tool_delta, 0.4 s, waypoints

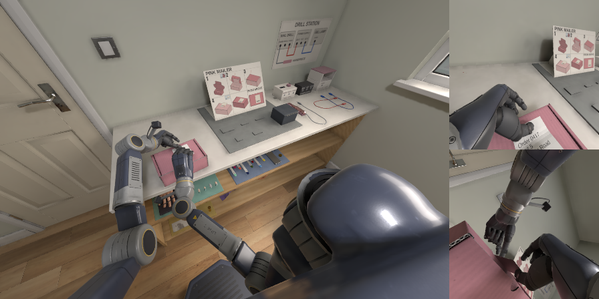R -171 479 435, 2 40 92, -26 -88 39, 11, tips 17 27 124, 15 64 125, 6 44 74, -10 40 66, -21 40 59. L -223 497 522, 62 74 27, 40 0 -92, 16, tips 14 -24 125, 15 -67 125, 7 -43 75, -10 -40 66, -22 -39 60. Base. Head -31 46. Camera 592, 0 72 69, 100 0 0

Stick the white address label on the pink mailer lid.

R493493489500500500498t497502500i500499500m500500500r500500500l500499501 L496501504500499500497t494497499i500500500m500500500r500501500l500501499 B500500500
